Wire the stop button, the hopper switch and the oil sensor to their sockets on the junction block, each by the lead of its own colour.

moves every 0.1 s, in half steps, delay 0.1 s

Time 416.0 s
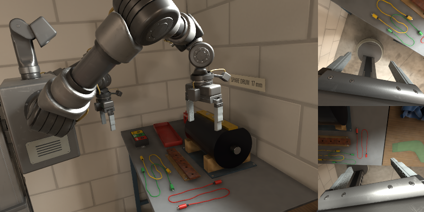C515 R528564411500600500555500416110e493484361 L431586487500600500554500416110e425502546

hold
R500496500 L500496500
R500488500e500488500 L500488500e500488500
R500476500e500476500 L500476500e500476500
R498464500e502464500 L500464500e502464500
R498456500e500456500 L498456500e500456500
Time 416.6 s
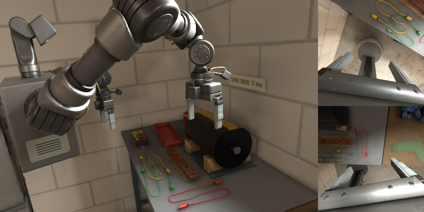C515 R529562411500600500555500416110e493481361 L431584487500600500554500416110e425500546

R498444500e496448501 L498444500e496446501
R500442500e496448501 L498442500e494446501
R500446500e498450500 L500448500e498450500
R500452500e500452500 L500454500e500454500
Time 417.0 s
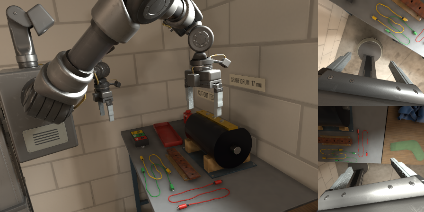C515 R528552411500600500555500416110e493472361 L431573487500600500554500416110e424490546

R500456500e500454500 L500456500e500454500
R500454500e500454500 L500454500e500454500
R500452500e500454500 L500452500e500452500
R498454500e500454500 L500454500e502456500
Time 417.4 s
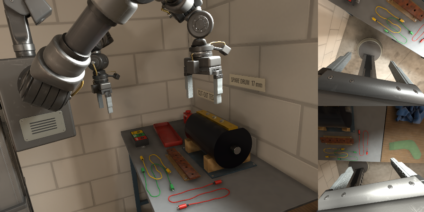C515 R528543411500600500555500416110e493463361 L431564487500600500554500416110e424481546

R498456500e500456500 L498456500e500456500
R500458500e500456500 L500458500e500458500
R500456500e500456500 L500456500e500456500
R500456500e500456500 L500456500e500456500
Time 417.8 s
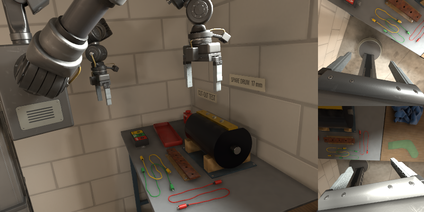C515 R528534411500600500555500416110e493454361 L431555487500600500554500416110e424472546

R500456500e500456500 L498456500e500456500
R500456500e500456500 L498456500e500456500
R498456500e502456500 L500456500e502456500
R498454500e500454500 L500454500e500456500
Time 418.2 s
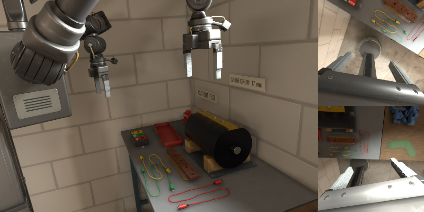C515 R528525411500600500555500416110e493445361 L431547487500600500554500416110e424463546

R500456500e500456500 L500456500e500456500
R500460500e502458500 L500462500e502460500
R500472500e506468499 L500474500e506470499
R500486500e504480499 L500486500e506484499
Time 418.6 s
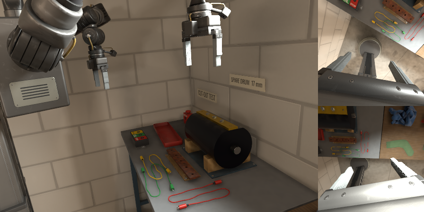C515 R528516411500600500555500416110e493436361 L431538487500600500554500416110e424455546

hold
hold
hold
L498498500
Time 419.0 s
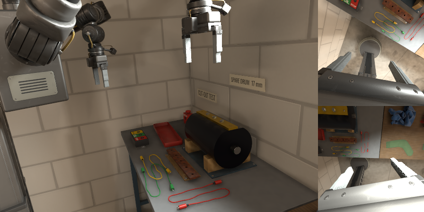C515 R528515411500600500555500416110e493434361 L431537487500600500554500416110e425453546

hold
B501500499
B503500492
B507500482
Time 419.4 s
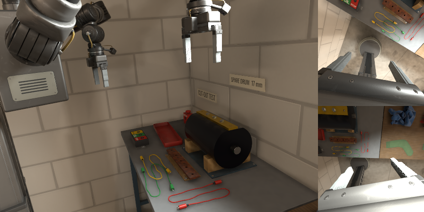C515 R528515411500600500555500416110e493434361 L431536487500600500554500416110e425453546

B512500469
R503502497 B517499458
R503502495 L506500499 B521499446
B524499439
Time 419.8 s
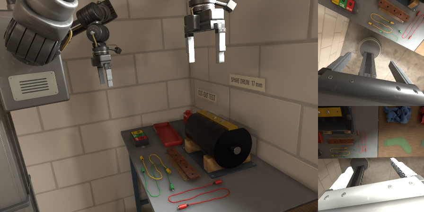C515 R529514402500600499548499412110e491434354 L438536485500600500547500412110e438453544

B527498432
L500500498 B530498424
B532498420
R501500498 B533498420
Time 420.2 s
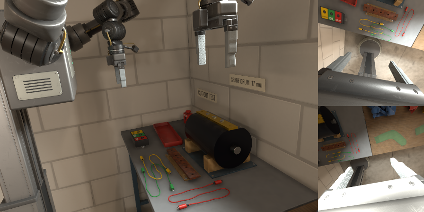C515 R530515376500600499530500405110e482434337 L457536476500600500530500404110e467453534

B532497419
R500500498 B532497419
B531498423
B529498431
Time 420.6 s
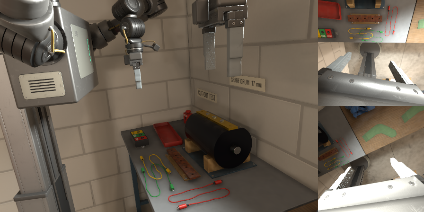C515 R524515346500600500506500400110e468434320 L477537460500600500506500400110e500453515

B526498435
B522498443
R499498502 B518499454
B514499464
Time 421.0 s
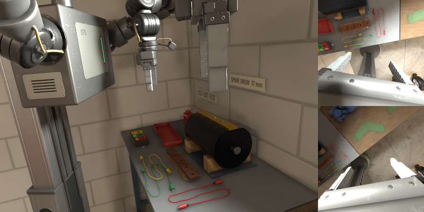C515 R514515324500600500487500401110e454434308 L490537445500600500487500401110e523453494

B510499474
R500498506 L497498505 B506499486
R501498506
hold
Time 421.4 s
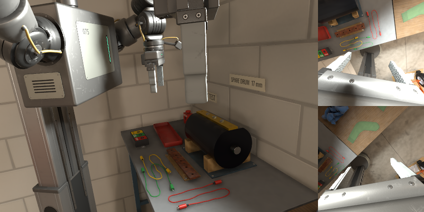C515 R509515315500600500479500402110e448434305 L494537438500600500479500402110e531453484

hold
hold
hold
hold
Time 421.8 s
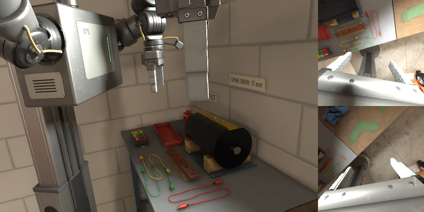C515 R509515316500600500480500402110e449434305 L494536438500600500479500402110e531453484

hold
L500500502
hold
hold
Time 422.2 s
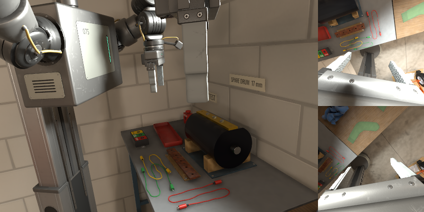C515 R509515316500600500479500402110e449434305 L494536438500600500479500402110e531453484

L500502498499500502460 B500500500
L501516487495496512460e511516518
L506536476487490522460e521538536
L520564466481482530460e536580555
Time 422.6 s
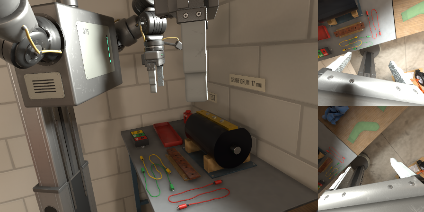C515 R509515316500600500479500402110e449434305 L494537437497600499480498402103e532454486

L534586465477478531460e540614562
L551604473480480517460
L560612485485484500472
L565616498492486484500
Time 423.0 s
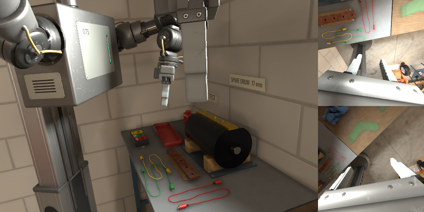C515 R509515316500600500479500402110e449434305 L500553431481597484494483402046e539473496

L569616505498488474500
L571616513502488468500
L575616520506488467500
L574614525508486467500
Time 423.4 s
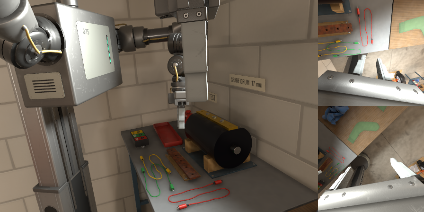C515 R509515316500600500479500402110e449434305 L513576431496598481500481402032e540489497

L575614527510486467500
L573612527512484464500
L573612527514482464500e483570459
L571612528517480463500
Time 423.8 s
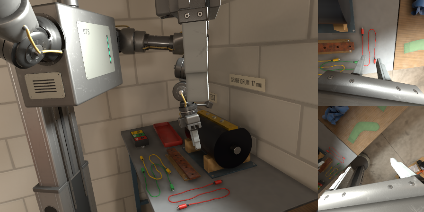C515 R509515316500600500479500402110e449434305 L528598436518598488506487401032e539504494

L569608530517478463500
L564604531519478462500
L557592531517478463500e458588449
L542572527515482469500e459578459
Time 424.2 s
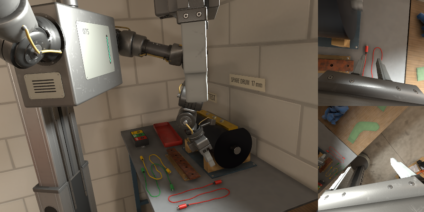C515 R509515316500600500479500402110e449434305 L541619442542591504519496402032e534519484

L528548520511486477500
L515526511
hold
L502500501500498498500
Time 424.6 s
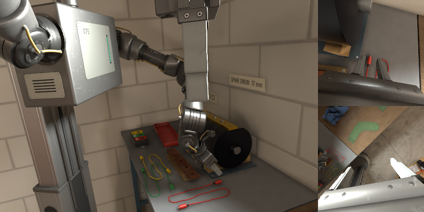C515 R509515316500600500479500402110e449434305 L548631447554582516528500404032e527530477

hold
hold
hold
L500522500499500502500
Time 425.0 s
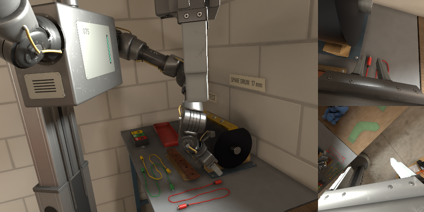C515 R509515316500600500479500402110e449434305 L548631447555582516528500404032e527531477

L500542500499498504500
L500552502500498506500
L500546500
L500538500499500502500
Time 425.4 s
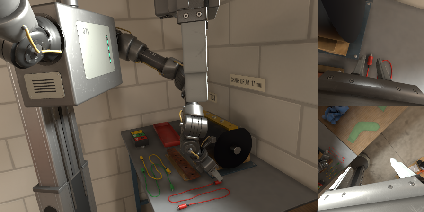C515 R509515316500600500479500402110e449434305 L548638447552584517530500404032e525534477

L498530500
L500516500
hold
hold
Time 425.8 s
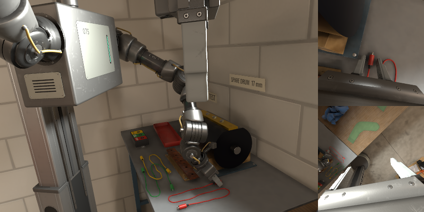C515 R509515316500600500479500402110e449434305 L548644447552584516530500404032e523537476

L500500502500500500468
hold
hold
hold
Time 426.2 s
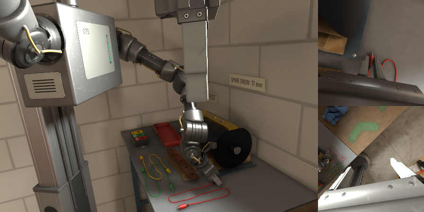C515 R509515316500600500479500402110e449434305 L548644447552584516530500404014e523537476

hold
hold
L492478508507510504500
L482452517515518511500
L466424529516524521500
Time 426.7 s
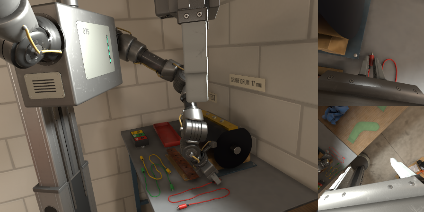C515 R509515316500600500479500402110e449434305 L547641448551584516526503403013e524537476

L450406539512520530500
L438396551500506539500
L432396556485490545500
L431398561469472547500
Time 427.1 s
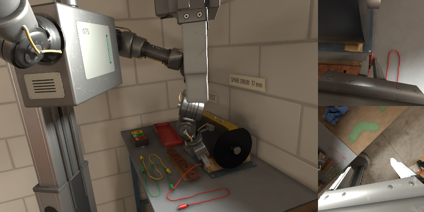C515 R509515315500600500479500402110e449434305 L537623455534593515515511402013e533522485

L433406560458456546500
L442418558453444543500
L451430551450438537500
L465444542450436531500
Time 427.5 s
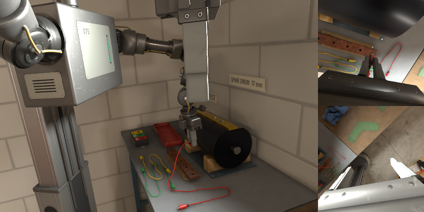C515 R509515316500600500479500402110e449434305 L525606467505600493543492410013e537509519

L472454536451434527500
L481460532451432525500
L485464531450432521500
L489466532452432520500
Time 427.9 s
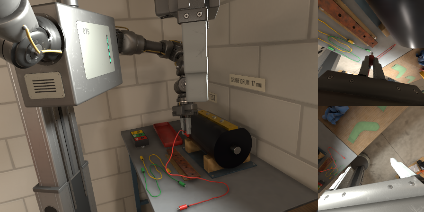C515 R509515316500600500479500402110e449434305 L520597474498592461580478444013e523509554

L492468535452432520500
L495468538450432521500
L495468545448432521500
L494466557447434519500
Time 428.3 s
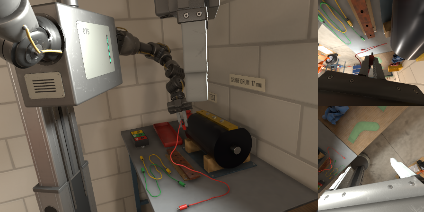C515 R509515316500600500479500402110e449434305 L519590481511575435598480493013e500510578

L493464570447436518500
L489466589444436516500
L486470607443436510500
L480478625445438502500
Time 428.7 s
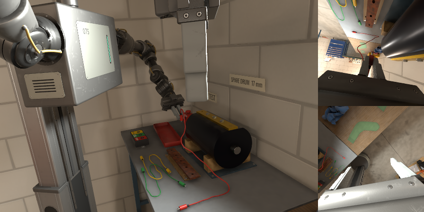C515 R509515316500600500479500402110e449434305 L517584495535552422592498539013e478504591

L473488632452440491500
L462502635463444483500
L451512626474450480500e495576487
L452516595486464485500e497570486
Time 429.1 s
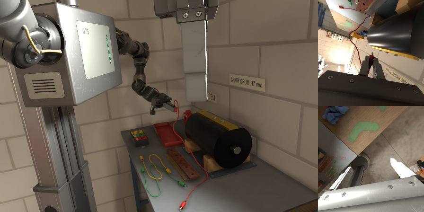C515 R509515316500600500479500402110e449434305 L511582521566526430571510570013e469504593

L461516559494476491500
L470518536499484496500e482538494
L473518532500486500500e465526501
L471518534500486500500e452514506
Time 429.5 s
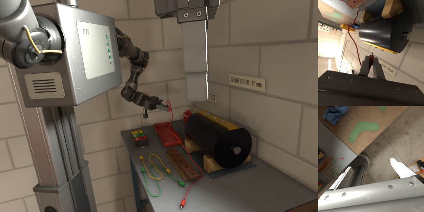C515 R509515316500600500479500402110e449434305 L504585533578519440559509580013e467515591

L468518537500486500500e440514507
L457526542502484501500e431514505
L448532548505482505500e427512504
L443536551506480509500e422514501
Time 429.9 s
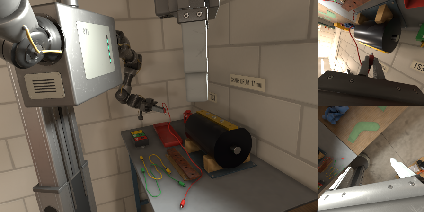C515 R509515316500600500479500402110e449434305 L497589541583520448551509586013e456518593

L430548557509478512500e419514498
L413562563510476516500e411518491
L401576564514474521500e402516488
L396584561517476527500e395512483
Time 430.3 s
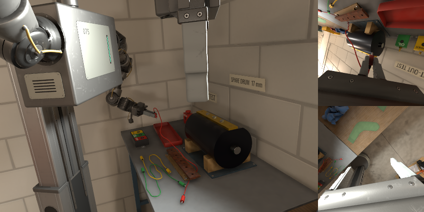C515 R509515316500600500479500402110e449434305 L482599552588531463537507593013e440521592

L402590553517480529500e413508481
L414594544518486531500
L439588530515490527500
L465572517512494522500
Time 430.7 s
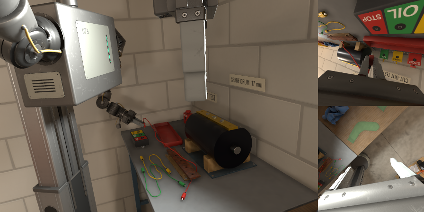C515 R509515316500600500479500402110e449434305 L464617562584550478524502597013e423524588

L487544507507496513500
L497520503
hold
hold
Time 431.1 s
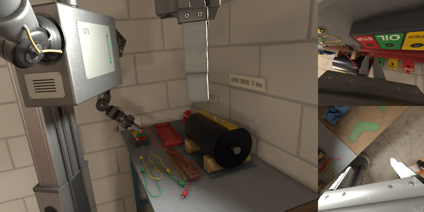C515 R509515316500600500479500402110e449434305 L461625564580557482522499598013e421527586

L500498498
hold
hold
L496512491499500494500
L494522483497500488500
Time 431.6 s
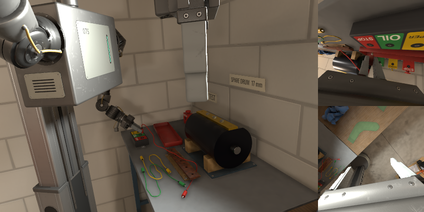C515 R509515316500600500479500402110e449434305 L461625564580557482522500598013e421527586

L494526483
L496520493
L500518498
L500520500
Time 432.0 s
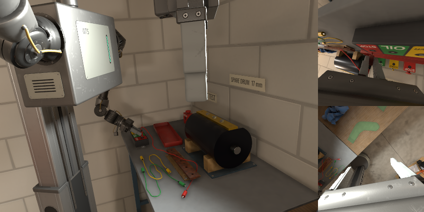C515 R509515316500600500479500402110e449434305 L460629561583553481522500598013e417533582

L500520500
L500522500
L500520500
hold
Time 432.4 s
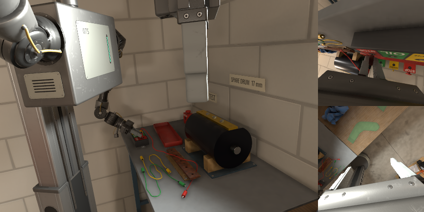C515 R509515315500600500479500402110e449434305 L460631561584551482522499598013e415536579

hold
hold
hold
L500504500
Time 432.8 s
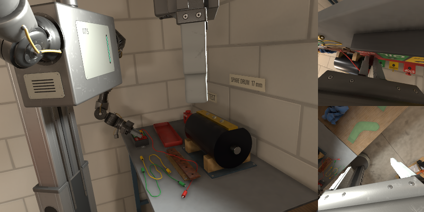C515 R509515315500600500479500402110e449434305 L460632561584552482522499598013e415537579

L500498500
L500498500499500502500
hold
hold
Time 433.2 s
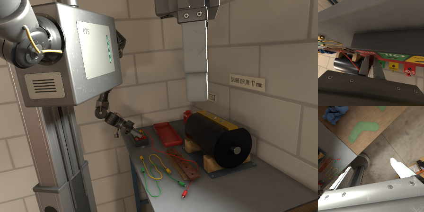C515 R509515316500600500479500402110e449434305 L460632561583553481522500598013e416536580

hold
L498500500500500500519
hold
L498502500
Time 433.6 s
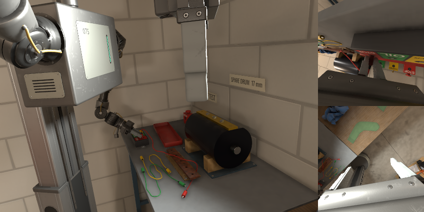C515 R509515316500600500479500402110e449434305 L460632561583553481522500598021e416536580

hold
hold
hold
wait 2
L481488505502500500500
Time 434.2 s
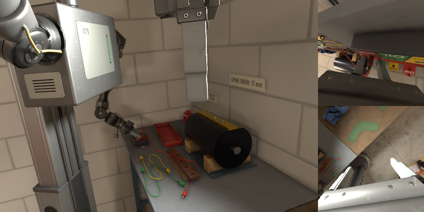C515 R509515316500600500479500402110e449434305 L460632561583553481522500598032e416536580

L458476506500500502500
L435468489486502510500
L433470461468504520500
L453486427451504533500
